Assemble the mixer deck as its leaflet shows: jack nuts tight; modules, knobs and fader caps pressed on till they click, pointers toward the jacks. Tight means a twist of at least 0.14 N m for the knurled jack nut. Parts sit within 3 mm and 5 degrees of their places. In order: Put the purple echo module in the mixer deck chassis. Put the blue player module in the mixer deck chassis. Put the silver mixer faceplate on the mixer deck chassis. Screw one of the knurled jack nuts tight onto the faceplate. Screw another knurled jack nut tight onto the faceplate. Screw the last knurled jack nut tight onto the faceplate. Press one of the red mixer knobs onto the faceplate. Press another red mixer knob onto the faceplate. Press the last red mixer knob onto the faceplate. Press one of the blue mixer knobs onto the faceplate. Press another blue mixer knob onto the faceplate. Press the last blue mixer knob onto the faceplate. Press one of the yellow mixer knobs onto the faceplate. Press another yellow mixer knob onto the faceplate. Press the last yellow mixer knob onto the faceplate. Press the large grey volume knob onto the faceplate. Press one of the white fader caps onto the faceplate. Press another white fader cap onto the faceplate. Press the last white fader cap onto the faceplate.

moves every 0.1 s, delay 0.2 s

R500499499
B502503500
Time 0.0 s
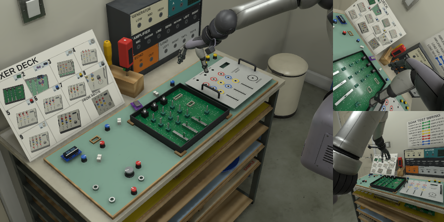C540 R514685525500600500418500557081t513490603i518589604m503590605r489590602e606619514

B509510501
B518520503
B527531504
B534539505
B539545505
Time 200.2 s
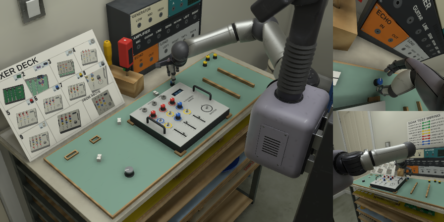C540 R498736582500600500483500599034t512516605i520563605m505563605r492534555e574665551

Rt500505500i500495500m500495500
R501502499t500505500i500495500m500495500
Rt500505500i500495500m500495500
Rt500505500i500495500m500495500
Rt500505500i500495500m500495500
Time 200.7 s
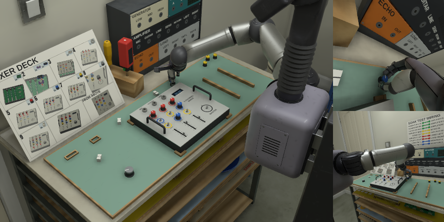C540 R499741581500600500489500599017t513525605i520554605m505554605r492534555e572667551

Rt500502499i500499499m500499499
Rt501507498i499498499m500498498
Rt501511496i499496498m500496497r500500498
Rt501512496i499495499m500495498
Ri499494498r500500497
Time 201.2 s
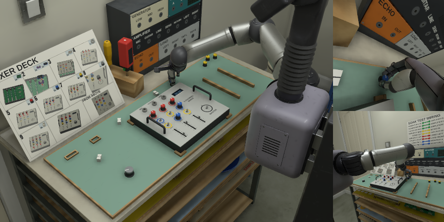C540 R499741581500600500489500599011t513528605i520551605m505551605r492534555e572667551

R500494498t501516494i499491497m500492497
R499485497t502517493m500491496r500500498
R498472487r500500498
R495459471i498491497m499491496r500500498
R492457450r500500498e498481497
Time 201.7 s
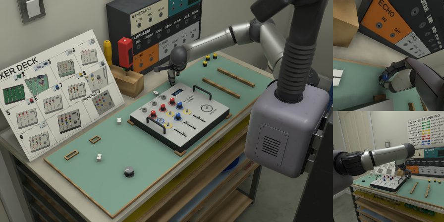C540 R499739581500600500489500599008t513530604i520551605m506551605r492534552e572666551

R488463432r500500498e489483495
R486475420r500501498e479487493
R486486413e468490490
R485493410e460492487
R485499409500500499500e452494482
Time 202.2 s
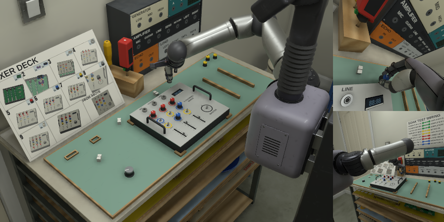C540 R495725562500600500489500599008t513530604i520551605m505551605r492534548e570660550

R486503414t501516494r500501499e449497478
R488506423e453499477
R491508439e461503479
R494509458e472505484
R497508476
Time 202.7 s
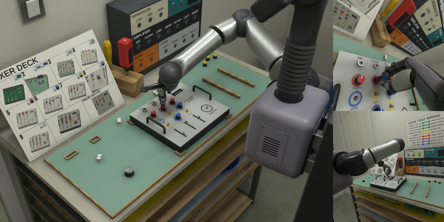C540 R489725527500600500489500599008t513530604i520550605m505551605r492536547e552657543

R499505489
hold
hold
R500500499
hold
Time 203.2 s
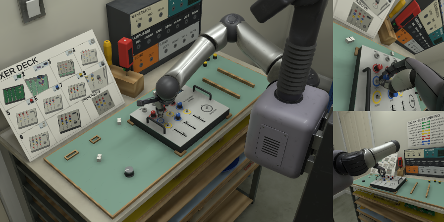C540 R488727516500600500489500599008t513530604i520550605m505551605r492536547e545659538

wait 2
R500502497502500497500
R499504496504500495500
R499506496504500495500
R499507497
R500507499
R501507499
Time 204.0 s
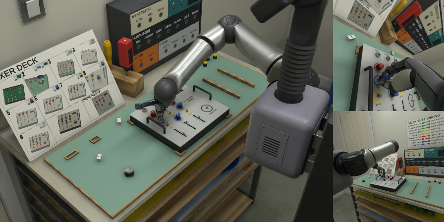C540 R487729516504600503489498599008t513530604i520550605m505551605r492536547e542659537

R500505499t500516494
Rt499511497i499493498m500494498r499501500
hold
Ri499494498
Rt501512496m500493497
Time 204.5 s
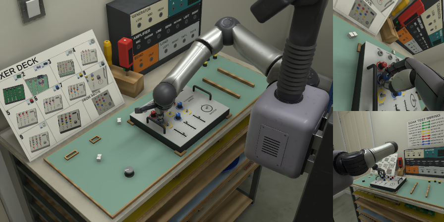C540 R487731516505600504489497599008t512529604i520550605m505551605r492536547e541660536

hold
R500499499500503499500
R500499499500509500500
R500499499500511500500t502513496
Rm499492497
